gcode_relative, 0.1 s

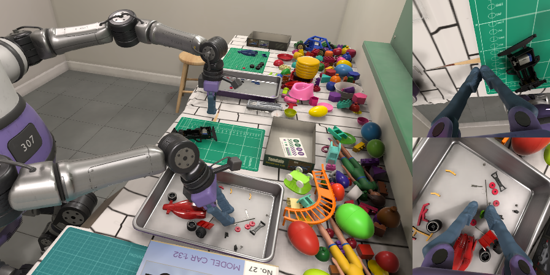R 753 -147 19, 51 5 -86, 10 -99 0, 16. L 667 274 49, 0 0 -100, -3 -100 0, 0. Camera 757 -616 573, -10 81 -58, 99 13 2

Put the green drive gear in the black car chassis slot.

T1 G91 G1 X-0.1 Y-0.4 Z-0.5
T2 G91 G1 X0.0 Y0.0 Z0.0 A0.0 B0.0 C0.0 S0.2
